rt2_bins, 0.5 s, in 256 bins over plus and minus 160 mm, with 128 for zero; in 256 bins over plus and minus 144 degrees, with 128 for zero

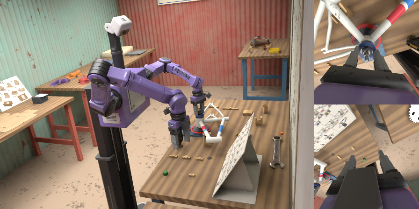R 470 -280 282, 0 0 -100, -39 -92 0, 69. L 378 362 149, 0 0 -100, -54 -84 0, 44. Base. Camera 889 -1399 933, -39 85 -35, 92 37 -13

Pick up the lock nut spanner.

0 131 121 130 128 128 122 124 128 128 140 128 128 128 135 128 128 128
